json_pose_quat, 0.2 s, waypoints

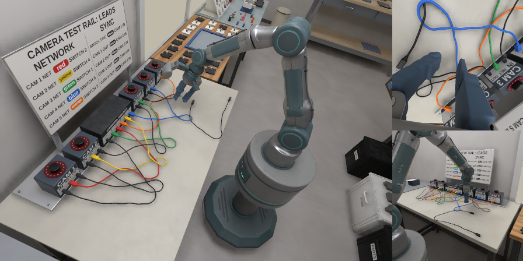R 541 -268 84, 36 6 -93, 92 15 36, 34. Base. Camera 615 606 842, -16 -65 -74, -98 5 17
{"arm": {"position": [0.541, -0.268, 0.084], "rotation": [0.121, 0.638, 0.748, 0.141], "gripper": 0.034}, "base": [0.000, 0.000, 0.000]}

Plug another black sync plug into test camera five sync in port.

{"arm": {"position": [0.448, -0.324, 0.074], "rotation": [0.137, 0.779, 0.602, 0.106]}, "base": [-0.001, 0.000, 0.000]}
